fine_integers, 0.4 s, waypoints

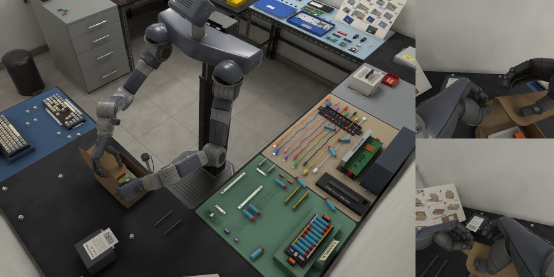R 612 76 1030, -1 60 -80, 100 0 0, 54, tips 14 11 124, 21 80 126, 4 80 125, -13 81 122, -28 83 110. L 620 128 979, 0 -77 -64, -100 0 0, 0, tips 17 -43 122, 20 -55 124, 4 -55 124, -12 -54 122, -27 -55 110. Base. Camera 937 832 2075, -51 -42 -75, -67 75 3
61153,7558,103041,-18500,-18516,-6102,5402,1449,1075,12413,2104,7957,12559,408,7997,12521,-1267,8083,12209,-2755,8283,10962,62035,12841,97852,16944,-17003,8022,0,1686,-4300,12183,2050,-5489,12412,440,-5476,12386,-1223,-5410,12156,-2714,-5470,10955,0,0,0

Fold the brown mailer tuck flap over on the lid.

61206,7545,102999,-18498,-18514,-6105,5156,1410,1363,12353,2104,8001,12502,412,7987,12526,-1263,8107,12211,-2756,8303,10959,61938,12792,97486,17062,-16911,7966,0,1585,-7300,10483,2008,-4150,11787,469,-4694,12005,-1193,-4865,11941,-2716,-5381,10859,23,-31,5
